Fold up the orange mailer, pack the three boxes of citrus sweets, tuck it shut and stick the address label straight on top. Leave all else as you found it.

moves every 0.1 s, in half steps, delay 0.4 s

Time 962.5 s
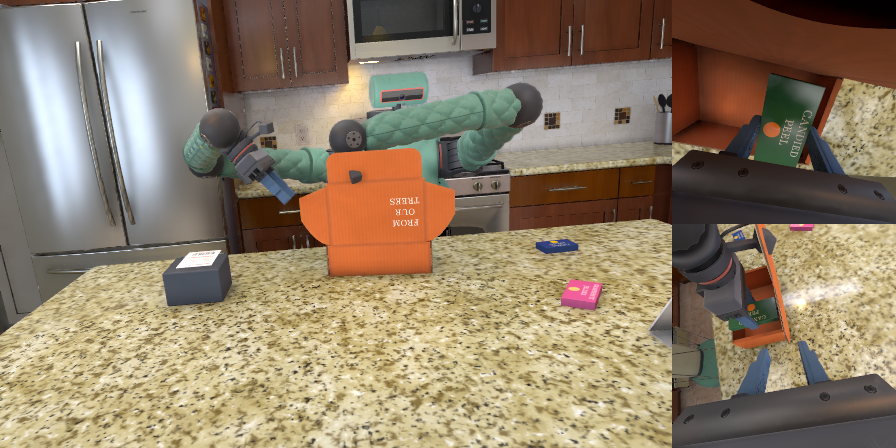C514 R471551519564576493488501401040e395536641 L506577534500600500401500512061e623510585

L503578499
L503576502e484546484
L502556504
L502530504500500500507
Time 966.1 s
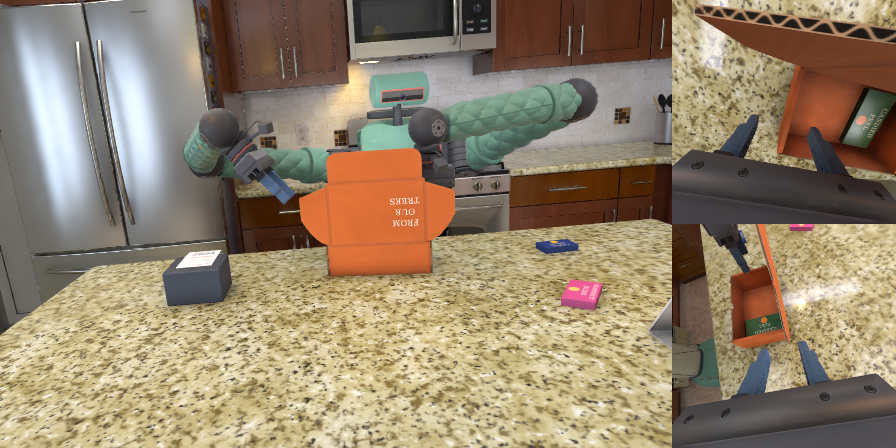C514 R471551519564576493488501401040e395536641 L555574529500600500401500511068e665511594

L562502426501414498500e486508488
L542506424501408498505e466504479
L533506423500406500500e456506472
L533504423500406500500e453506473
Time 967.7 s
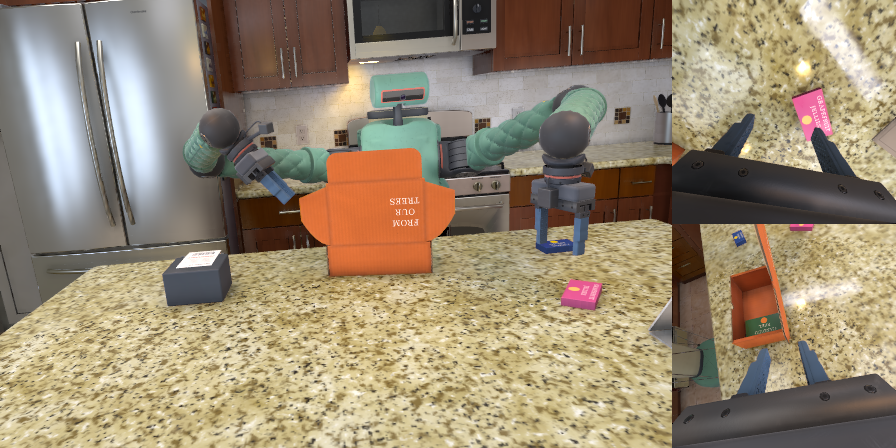C514 R471551519564576493488501401040e394536641 L606579473500600501553501415079e658516589

hold
hold
L501524506499500502497
L499554504500498500496
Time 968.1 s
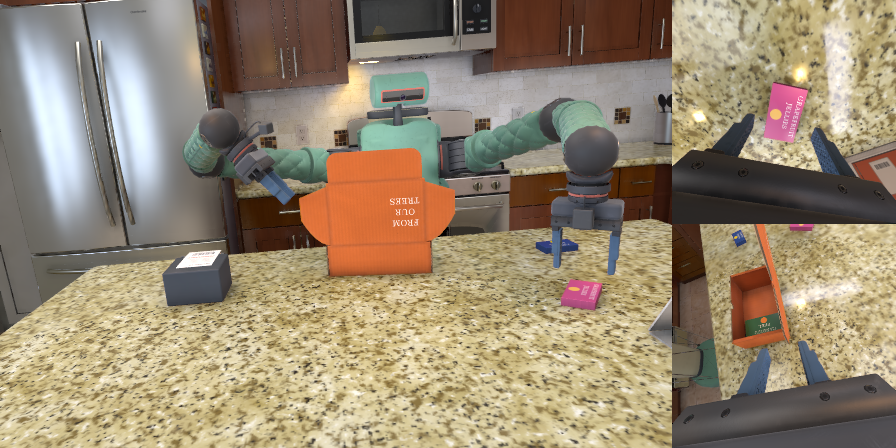C514 R471552519564576494488502401040e394536641 L610586463500600501583500445079e651523585

L501562503
L500544500500500500497
L502522504
L503502507499500502497
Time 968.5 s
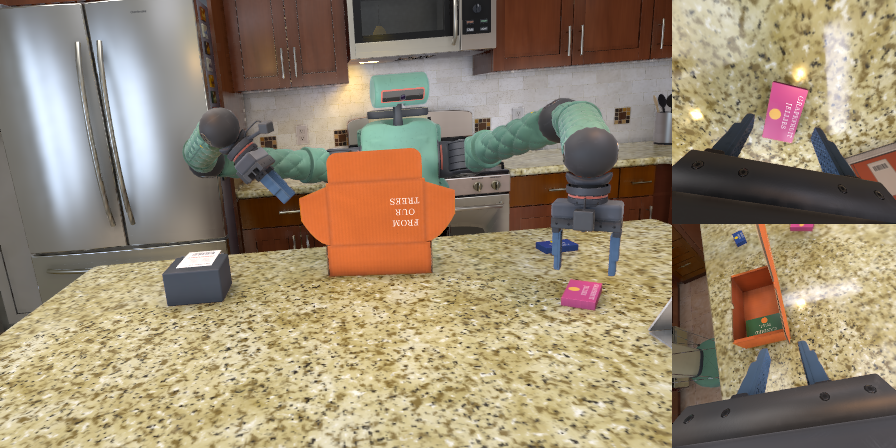C514 R471551520564576493488501401040e394536641 L609589463500600500583500445075e652525584

hold
L503496502500500500497
hold
L502500501500500500497
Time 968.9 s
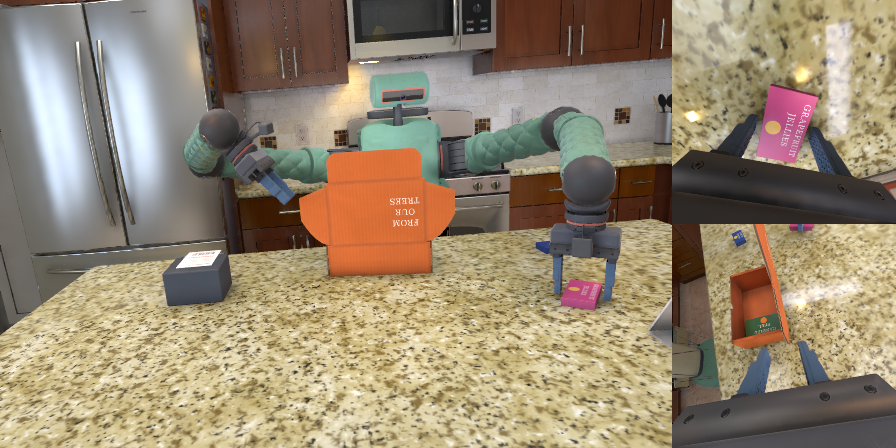C514 R471552519564576494488502401040e394536641 L609598463500600500583500445069e653527584

hold
L502496504500500500497
hold
L502496504500500500497
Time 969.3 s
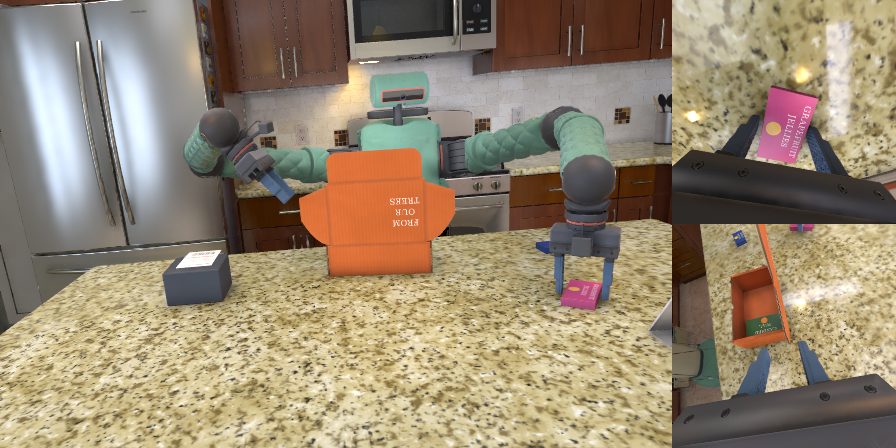C514 R471551519564576493488501401040e394536641 L609598463500600500583500445063e652528584

hold
L503498502500500500497
hold
hold
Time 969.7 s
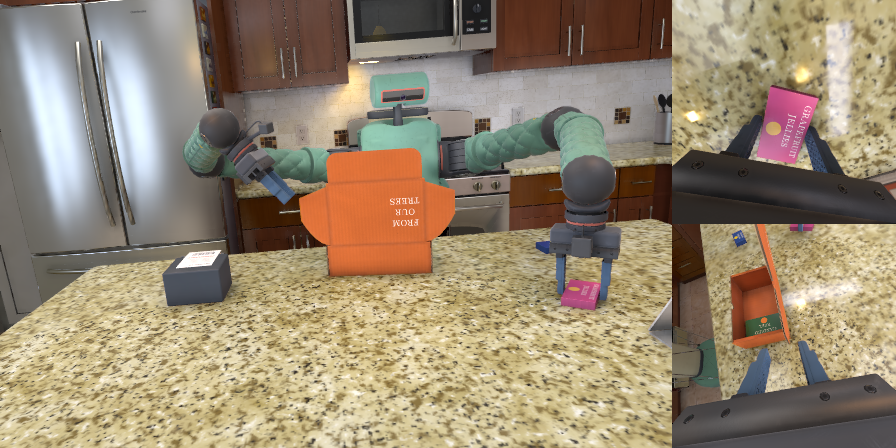C514 R471551519564576493488501401040e394536641 L609598463500600500583500445057e652528584

hold
hold
L501450506499504502500
L498408513499512502500e472476498
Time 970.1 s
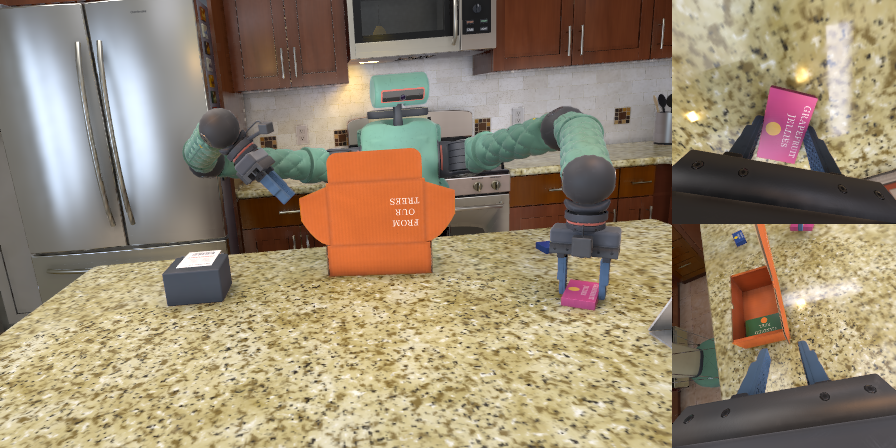C514 R471551519564576493488501401040e394536641 L609598463500600500583500445055e652528584

L490402537498540499500
R501494506499500502500 L479432563498568499500
L474460577500586500500
L472478580502594501500
L470490579503596499500e533500515
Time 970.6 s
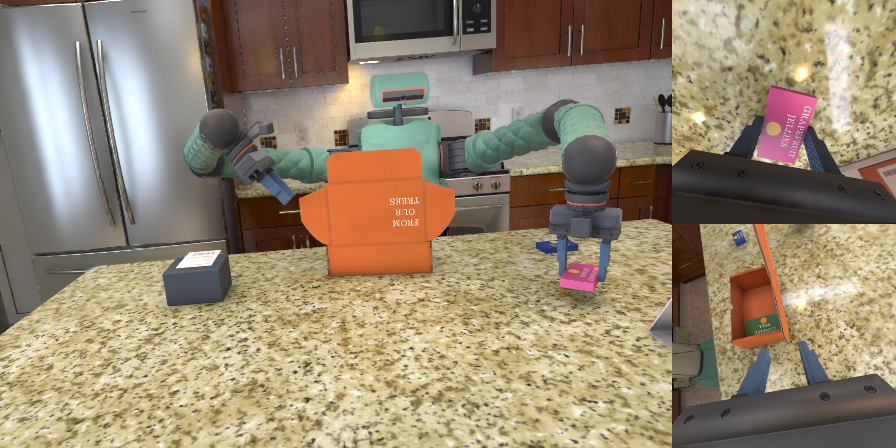C514 R471551519564576494488501401040e394536641 L608584466500600500576500435055e654520587

L470492579500594500500e529500510
L468488582500596500500e530502513
L469486585500596500500e528508509
L471486582502592501500e523512506
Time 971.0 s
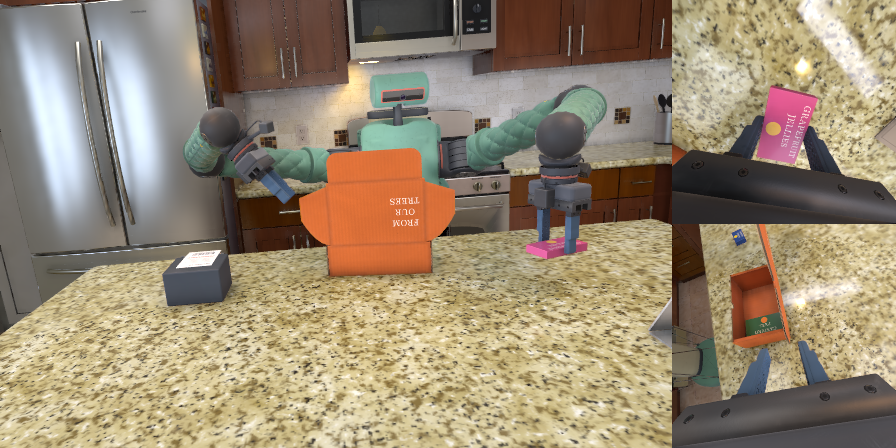C514 R471551519564577493488501401040e394536641 L603579480500600499529500404055e664515592

L471488582502594501500e521512505
L471490582501596498500e518514502
L468490582501596498500e515514503
L465488583502596501500e512514501
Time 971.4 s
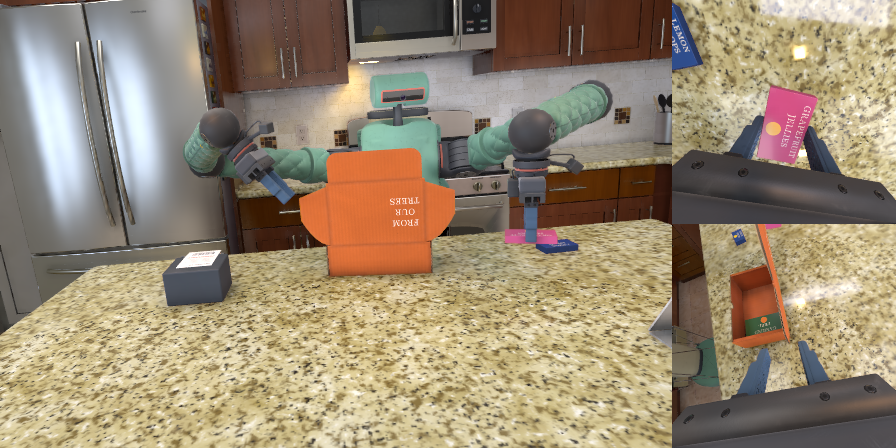C514 R471551519564577493488501401040e394536641 L595576499500600499454499411055e676512598

L462488578502590501500e505516496
L437488575500584500500e481508485
L409492566500570500500e454504471
L383494544501544498500e420500458
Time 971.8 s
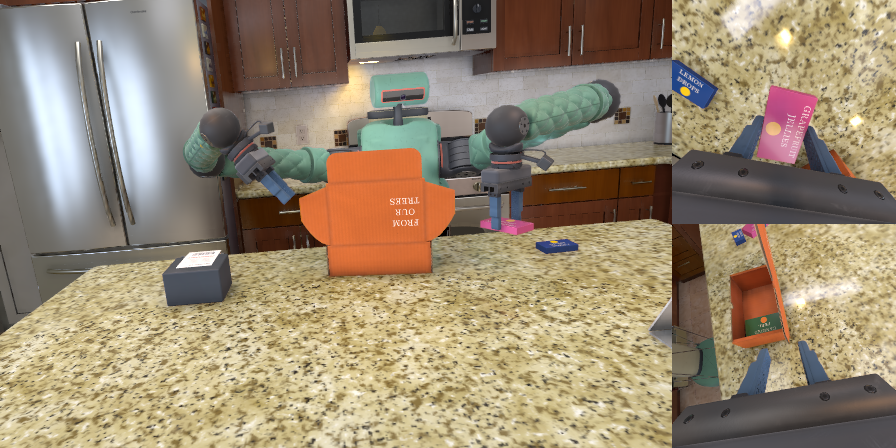C514 R471552519564577493488501401040e395536641 L589575513500600499411500454055e682512601

L372496524e397498449
L367498514502502501500e387500450
L370500510e383500455
L380510506e386508458
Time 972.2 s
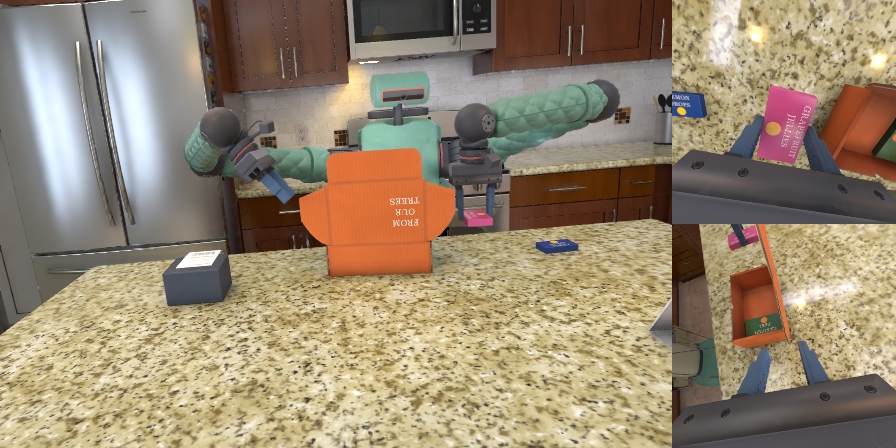C514 R471551519564577493488501401040e395536641 L574573528500600499400500508055e681512601

L399516499e398516462
L441514498
hold
hold
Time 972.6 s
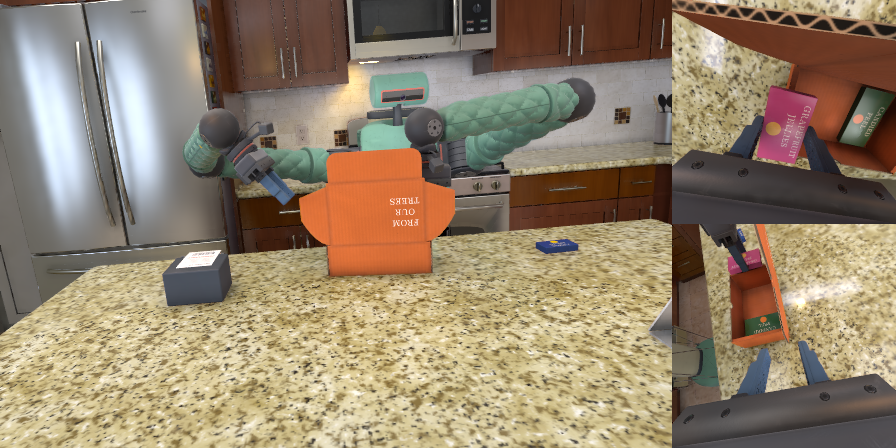C514 R471552519564577493488501401040e395536640 L543574530500600500401500511055e655510591

hold
L502530501
L500566500
L501588498
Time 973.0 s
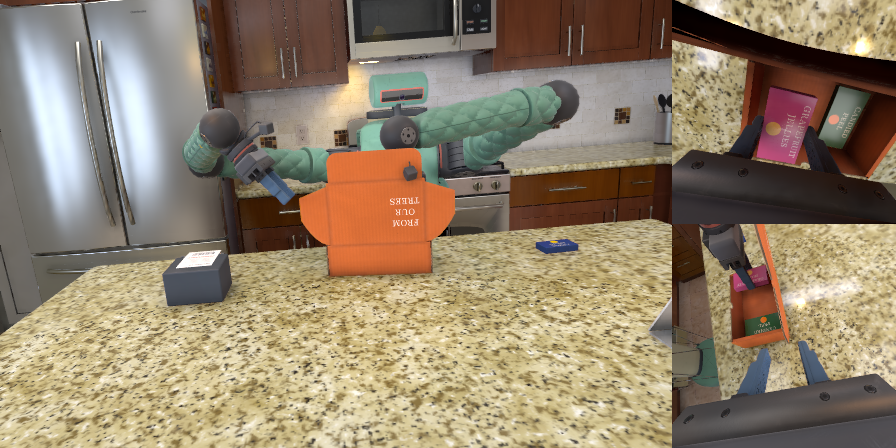C514 R471552519564577493488501401040e395535641 L535576529500600500401500511055e649511588

L501578498e484544482
L502556501
L503526502498500499507
L503508502
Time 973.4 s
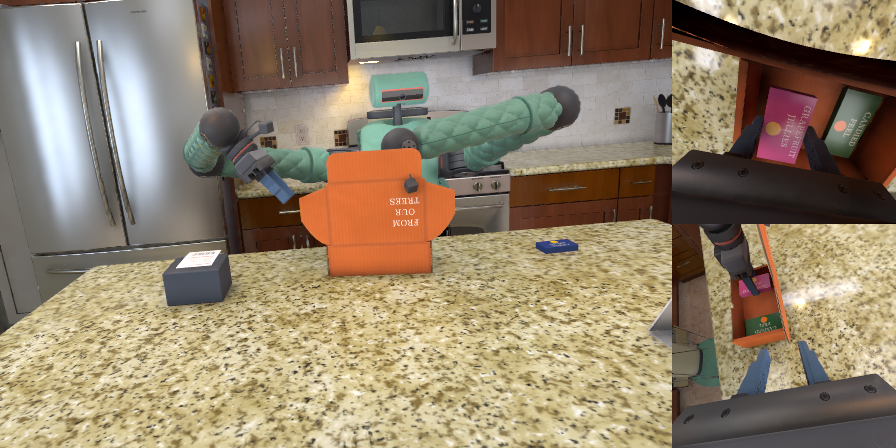C514 R470552519564577493488501401040e395536641 L535588529500600500401500511055e648517586

hold
hold
hold
hold
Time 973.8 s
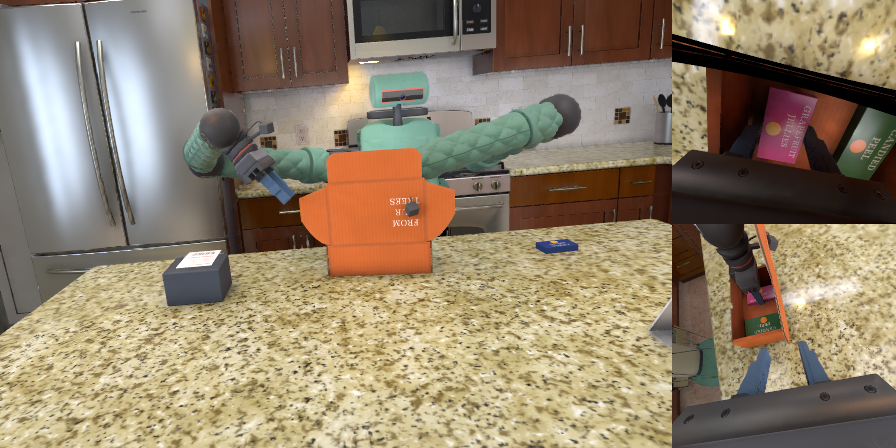C514 R471551519564577493488501401040e395536641 L535597529500600500401500511055e648519585

R503496502
hold
hold
L503450502
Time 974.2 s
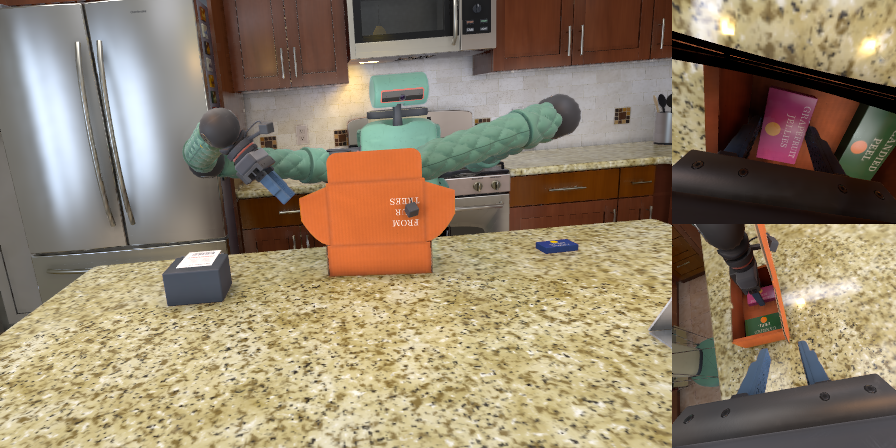C514 R471552519564577493488501401040e395536641 L535597529500600500401500511062e648520585

L503406502
L511384502e497464512
L529400503e507468514
L569436501e542486516
L610474498e577506521
L636494496502500501500e596518526
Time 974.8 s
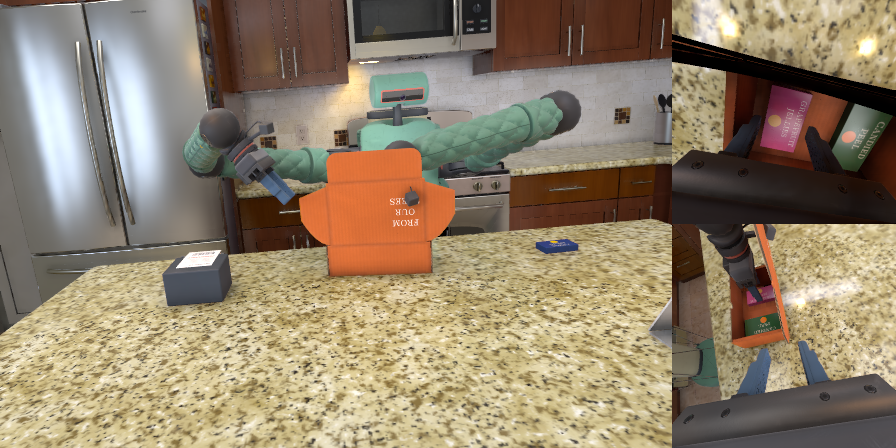C514 R471552519564577493488501401040e395536641 L535585529500600500401500511062e649513587

L636498498e593520530
L631496500e587518532
L630496501500498500509e586522534
L631500507500494500500e585526539
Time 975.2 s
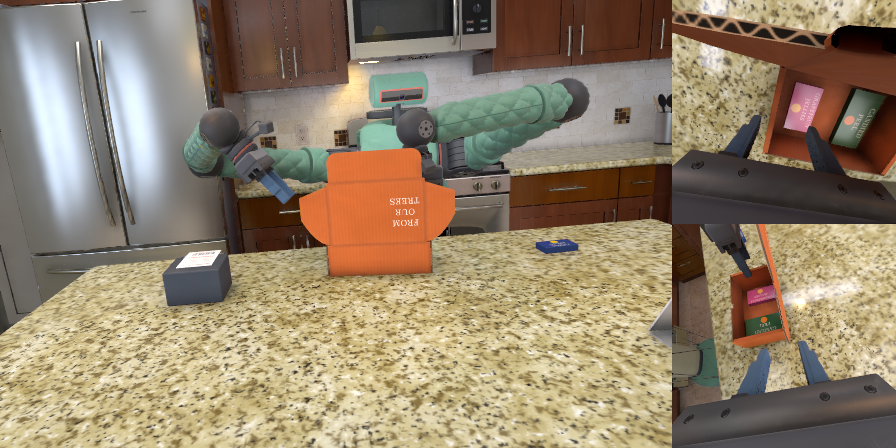C514 R471551519564577493488501401040e395536640 L552574528500600500401500511062e666511594

L635506512500490500522e586526544
L630512518501488498500e581528545
L632514522501484498513e582530551
L630516526500482500500e578532553
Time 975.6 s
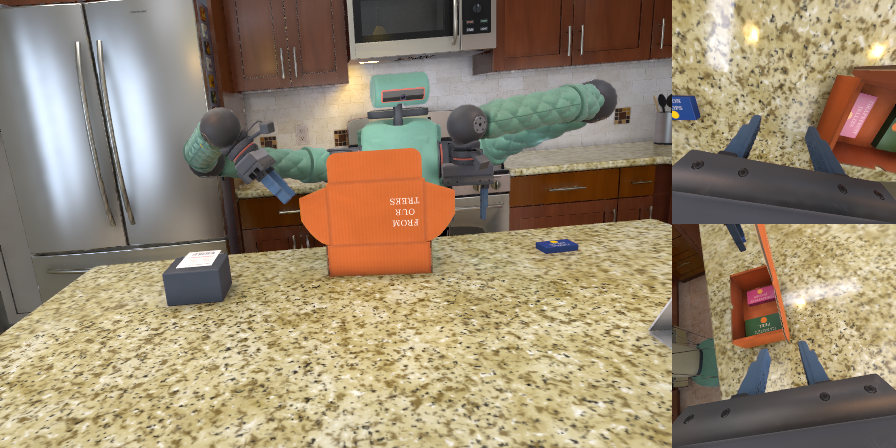C514 R471551519564577493488501401040e395536641 L580574528499600500401499510071e687514604

L626518525500482500509e574534555
L612536520500486500500e562536547
L590552517501488498500
L553538512
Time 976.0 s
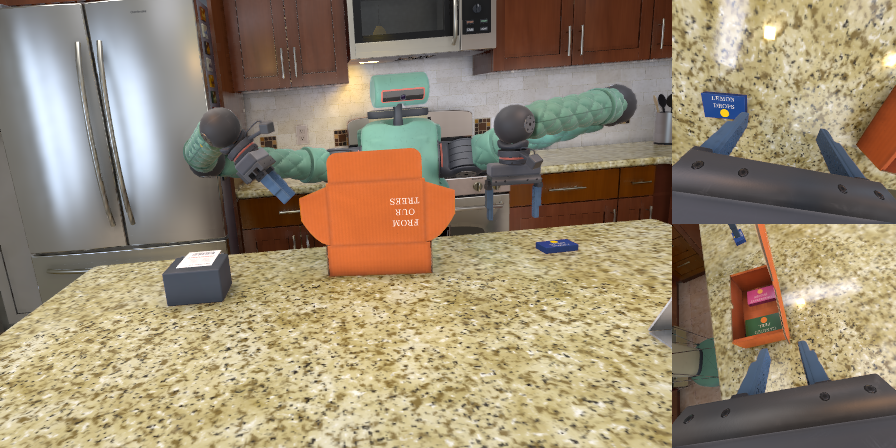C514 R471551519564577493488501401040e395536641 L607577532500600500400500500097e707519617

hold
hold
hold
L501496503
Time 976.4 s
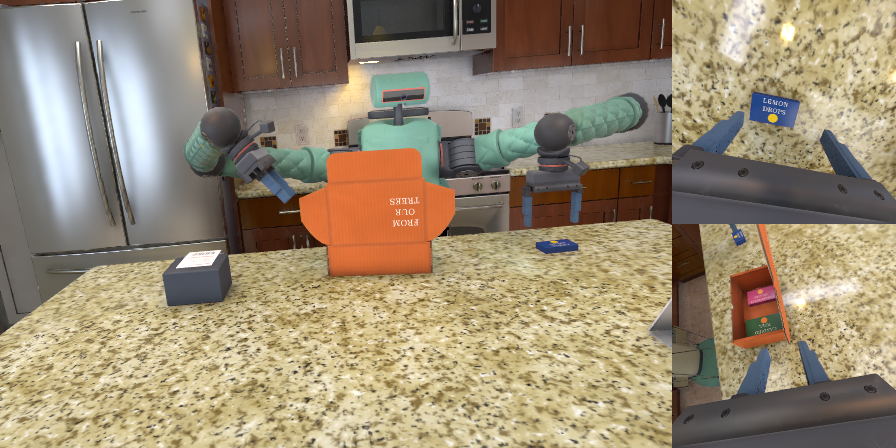C514 R471551519564577493488501401040e395536640 L629585536500600500401500490106e719526627

hold
L501512503500500500497
L499538502500498500500
L499556502
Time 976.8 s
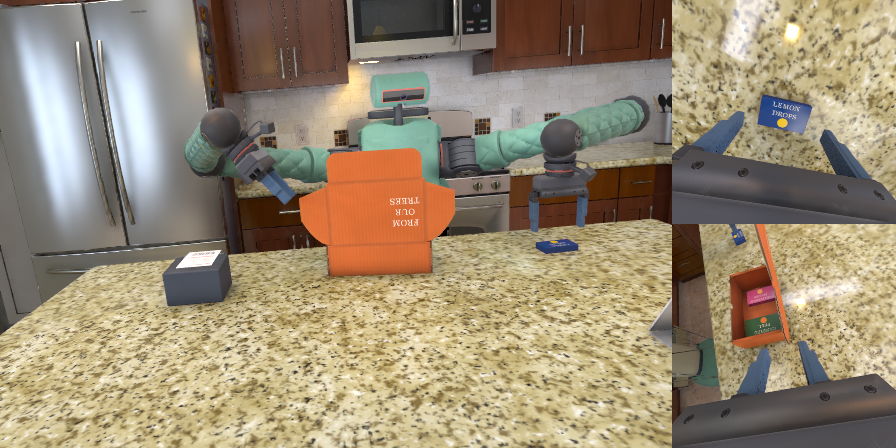C514 R471551519564577493488501401040e395536640 L629586536500600500401500490106e719526627

L501554503500500500497
L501536503
L501512503497500501497
hold
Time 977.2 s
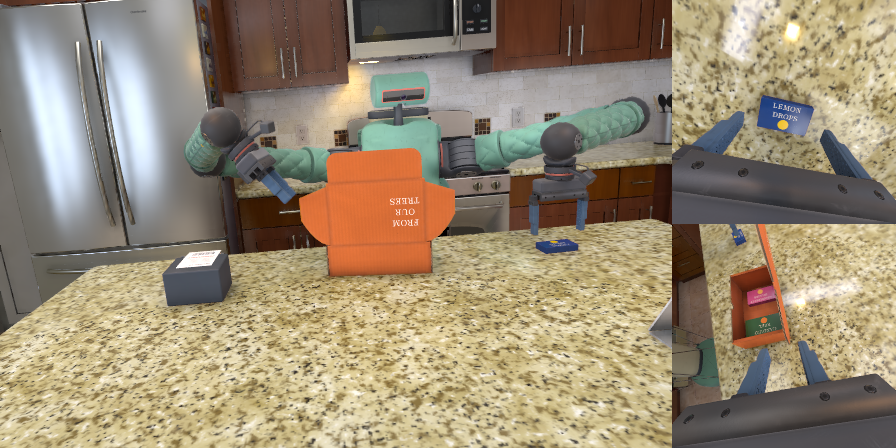C514 R471551519564577493488501401040e395536640 L629591536500600500401500489103e719529626

L498496503500500500497
L499498502
L499498502500500500497
hold
